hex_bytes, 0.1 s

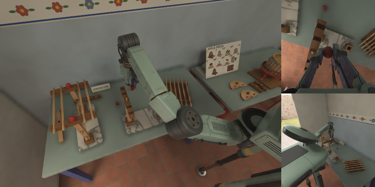R -46 500 474, 0 100 0, 77 0 64, 24. Base. Camera 1590, 0 76 64, 100 0 0

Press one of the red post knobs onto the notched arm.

7BF73B81F800800800E0A800800800
